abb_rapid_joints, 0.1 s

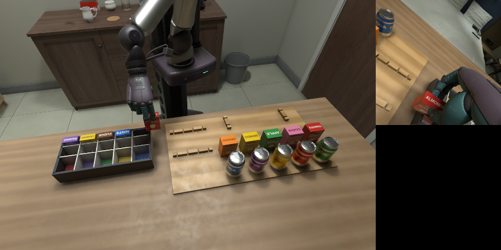R joints -4 19 -62 108 58 43 -70, 418 -303 145, 0 0 -100, 94 -34 0, 21, tips 15 27 124, 24 63 126, 7 63 125, -10 43 56, -22 42 51. Torso joints 561. Base. Camera 905 -419 623, -59 31 -74, 49 87 -3
MoveAbsJ [-3.5,19.2,-61.9,108.2,58.3,43.2,-70.2], vmax, fine, tool0;
g_MoveTo 20.6;
Set_thumb [15.5,27.2,124.2];
Set_index [24.0,62.8,125.5];
Set_middle [6.7,62.8,125.3];
Set_ring [-10.1,43.3,55.8];
Set_little [-22.0,41.8,50.6];
Set_torso [560.6];
Set_base [0.0,0.0,0.0];

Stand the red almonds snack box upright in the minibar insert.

MoveAbsJ [7.0,22.9,-58.7,105.4,62.9,47.7,-77.6], vmax, fine, tool0;
g_MoveTo 6.1;
Set_thumb [16.3,37.3,121.4];
Set_index [22.5,57.3,123.6];
Set_middle [6.1,57.5,123.3];
Set_ring [-10.3,43.6,55.6];
Set_little [-21.6,41.8,50.5];
